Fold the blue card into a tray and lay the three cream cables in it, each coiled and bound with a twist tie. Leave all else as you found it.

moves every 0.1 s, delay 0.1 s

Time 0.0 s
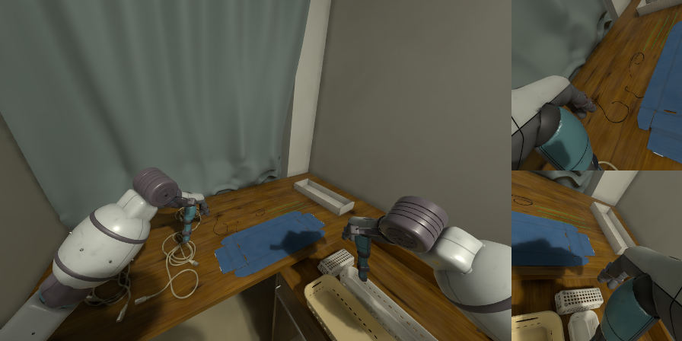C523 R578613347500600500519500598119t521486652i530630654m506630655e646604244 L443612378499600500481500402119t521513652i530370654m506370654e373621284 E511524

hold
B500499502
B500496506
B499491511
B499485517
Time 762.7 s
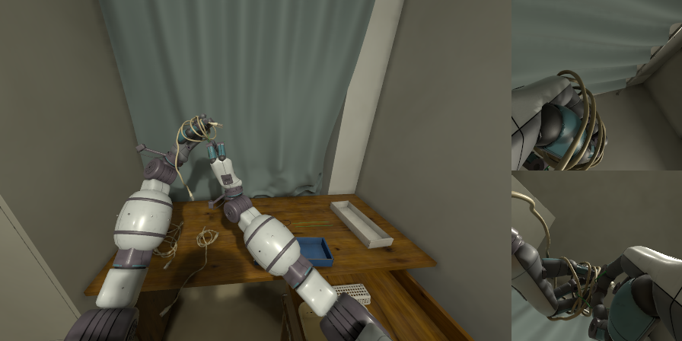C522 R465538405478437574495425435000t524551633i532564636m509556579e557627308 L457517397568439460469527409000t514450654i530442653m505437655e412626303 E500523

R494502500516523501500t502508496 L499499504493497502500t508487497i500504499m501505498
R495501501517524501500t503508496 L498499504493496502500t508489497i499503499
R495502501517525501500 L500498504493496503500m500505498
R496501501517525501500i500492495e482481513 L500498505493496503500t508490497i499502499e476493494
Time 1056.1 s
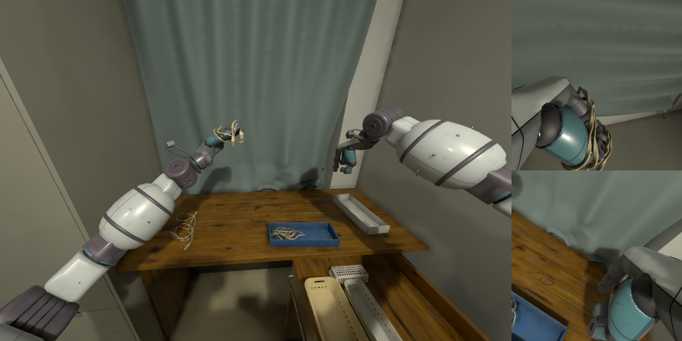C522 R592572417500600500493500600011t525553631i522613657m509556579e642557295 L482526411585447497496500400000t522455654i530434656m506440654e382607300 E500523

B535482497
B528485498
B522489498
B516493498
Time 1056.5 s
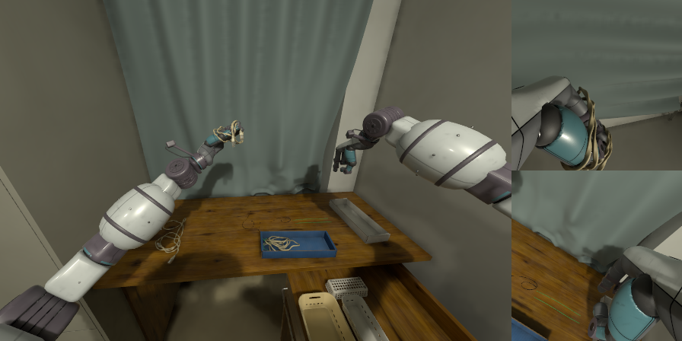C522 R592572417500600500493500600011t525553631i522613657m509556579e642556294 L482526411585447497496500400000t522455654i530434656m506440654e382607299 E500523

B509496499
hold
hold
hold
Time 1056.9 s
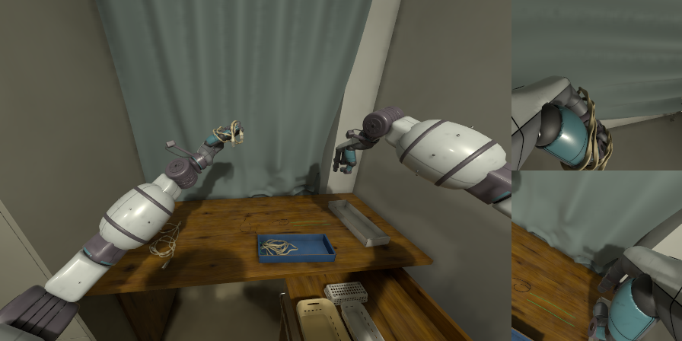C522 R592572417500600500493500600011t525553631i522613657m509556579e642557294 L482526411585447497496500400000t522455654i530434656m506440654e382607299 E500523

hold
hold
hold
hold
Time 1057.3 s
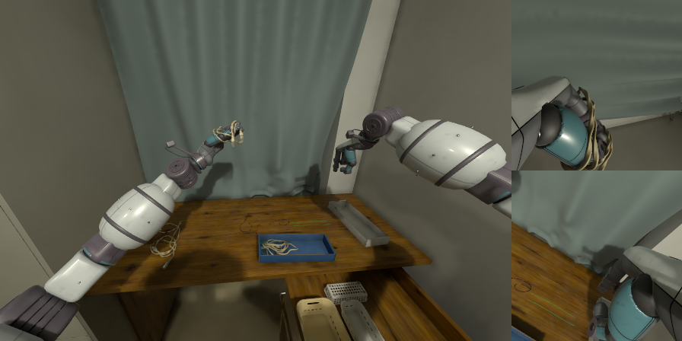C522 R593572417500600500493500600011t525553631i522613657m509556579e642557295 L482526411585447497496500400000t522455654i530434656m506440654e382607300 E500523

hold
hold
hold
hold
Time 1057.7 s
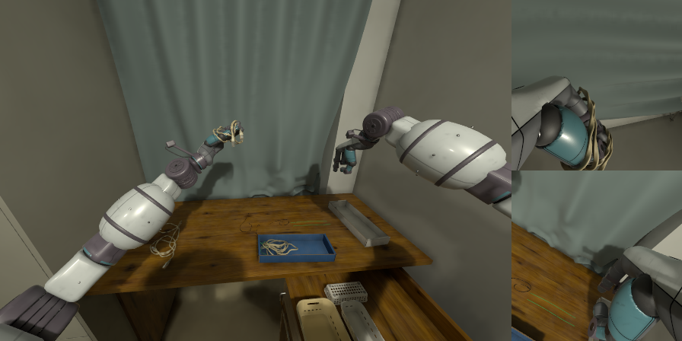C522 R593572417500600500493500600011t525553631i522613657m509556579e642557295 L482525411585447497496500400000t522455654i530434656m506440654e382607300 E500523

hold
hold
hold
hold
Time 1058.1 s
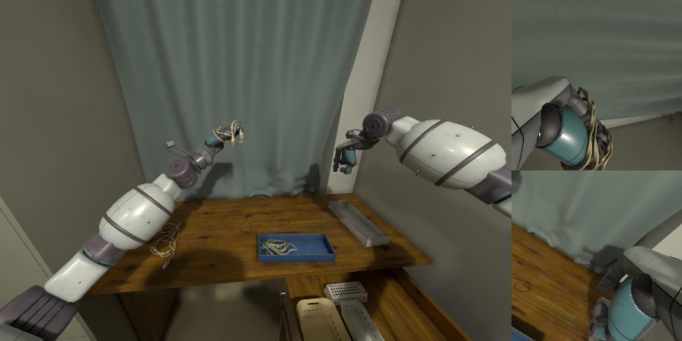C522 R592572417500600500493500600011t525553631i522613657m509556579e642557295 L482526411585447497496500400000t522455654i530434656m506440654e382607300 E500523

hold
hold
hold
hold
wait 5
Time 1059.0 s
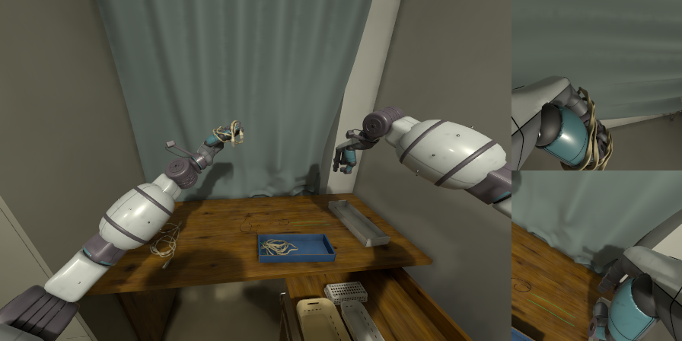C522 R593572417500600500493500600011t525553631i522613657m509556579e642557295 L482526411585447497496500400000t522455654i530434656m506440654e382607300 E500523

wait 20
R503515503i500499500
R506530507t500501500i500498500
R507539509i500498500
R507537510
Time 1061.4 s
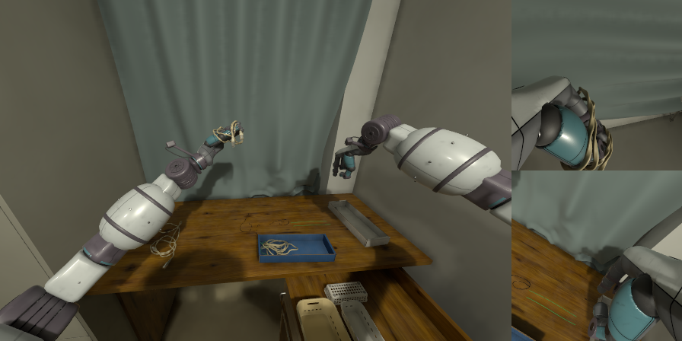C522 R594580419500600500493500600010t525554631i522611657m509556579e643559295 L482526411585447497496500400000t522455654i530434656m506440654e383607300 E500523

R507537509
R507537508e500512498
R506537508e500511498
R507536509e499512499
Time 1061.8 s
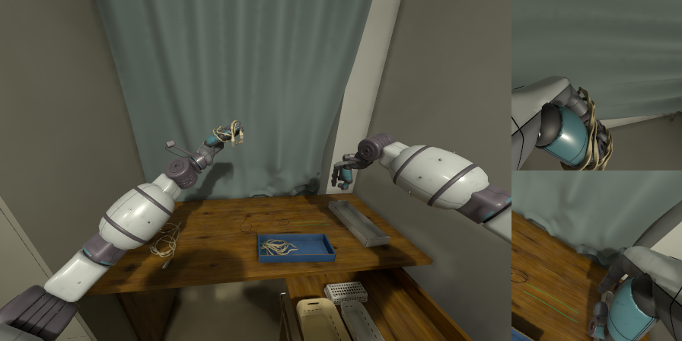C522 R596593422500600500493500600008t525554631i522610657m509556579e642565294 L482526411585447497496500400000t522455654i530434656m506440654e382607300 E500523

R507538509500499500500e497514500
R507538509e497514500
R506536509e496513500
R507537508e496514501
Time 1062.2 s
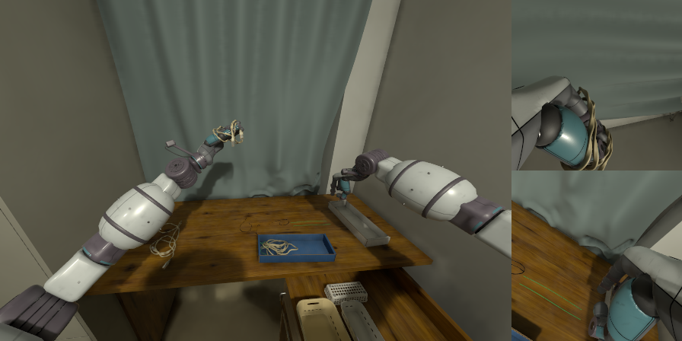C522 R600610427500600499492501600009t525554631i522610657m509556579e641570294 L482525410585447497496500400000t522455654i530434656m506440654e382607300 E500523

R507535509501500500500e495513501
R507538508e494514502
R506536509e493513502
R507537509e492514503
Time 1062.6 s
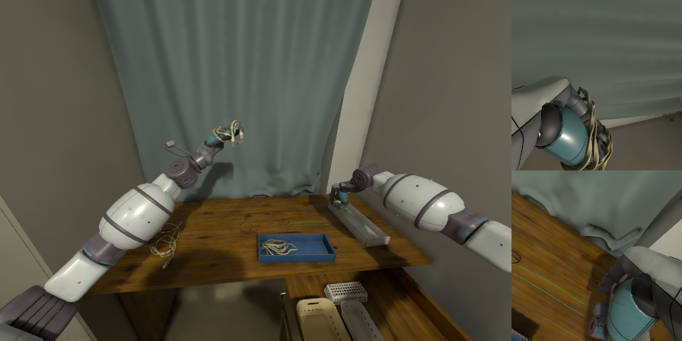C522 R603626430500600500492500600009t525554631i522610657m509556579e639576295 L482525411585447497496500400000t522455654i530434656m506440654e382607300 E500523

R507537509e492514504
R507538508
R506537509
R507534508501499500500
